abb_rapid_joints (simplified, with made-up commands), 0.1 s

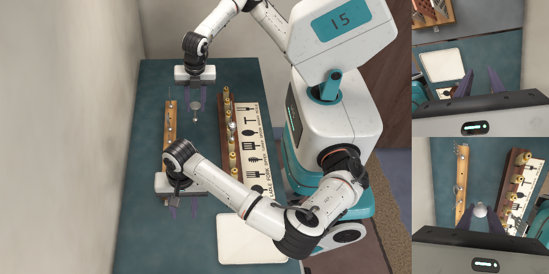R joints 133 29 -117 97 -54 84 -34, 443 -138 187, 1 0 -100, -100 0 -1, 38. L joints 125 46 -112 90 -66 94 -50, 480 270 179, 0 0 -100, 100 0 0, 43. Torso joints 256. Base. Camera 438 804 1106, -2 -66 -75, -100 3 0
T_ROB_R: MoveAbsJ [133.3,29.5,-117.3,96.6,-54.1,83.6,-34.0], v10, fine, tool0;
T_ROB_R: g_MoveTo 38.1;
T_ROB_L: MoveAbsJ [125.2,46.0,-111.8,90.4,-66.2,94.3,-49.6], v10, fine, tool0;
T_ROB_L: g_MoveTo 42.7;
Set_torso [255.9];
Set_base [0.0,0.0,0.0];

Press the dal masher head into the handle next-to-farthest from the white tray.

T_ROB_R: MoveAbsJ [139.3,38.2,-117.9,105.4,-52.9,87.0,-33.4], v400, fine, tool0;
T_ROB_R: g_MoveTo 28.5;
T_ROB_L: MoveAbsJ [125.3,46.0,-111.8,90.4,-66.2,94.4,-49.5], v10, fine, tool0;
